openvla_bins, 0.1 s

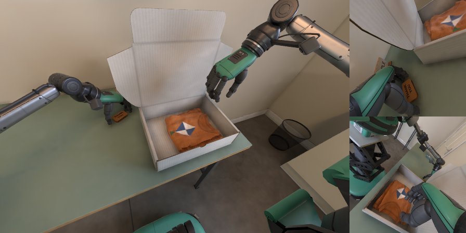R 158 -67 409, 0 65 76, -93 28 -24, 32, tips 15 23 124, 21 70 125, 4 70 125, -13 71 122, -28 72 109. L -235 -4 536, -7 68 73, -61 54 -57, 82, tips 15 2 125, 21 -95 126, 4 -95 125, -13 -96 121, -27 -93 108. Base. Head -22 36. Camera 422, 8 -68 -73

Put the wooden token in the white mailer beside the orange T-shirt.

128 128 128 128 128 128 84 128 128 128 128 128 128 128 128 128 128 128 128 128 128 128 128 128 128 128 128 128 217 128 128 128 128 128 128 128 128 128 128 128 128 128 128 128 128 128 128 128 128
